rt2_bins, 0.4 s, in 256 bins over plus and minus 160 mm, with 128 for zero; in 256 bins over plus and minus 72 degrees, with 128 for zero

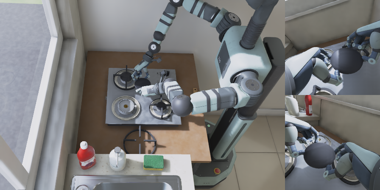R 503 -108 121, -13 54 -83, 97 23 0, 29, tips 11 13 90, 12 72 92, 6 37 57, -9 35 51. L 490 -37 122, 12 -53 -84, -97 -23 0, 28, tips 12 -11 90, 13 -68 91, 5 -37 62, -8 -34 56. Base. Camera 612 920 1429, -7 -58 -81, -100 3 6

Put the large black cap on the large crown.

0 129 130 127 128 128 128 210 128 128 128 128 128 128 128 128 128 128 128 128 129 130 128 128 128 128 171 128 128 128 128 128 128 128 128 128 128 128 128 128 128 128
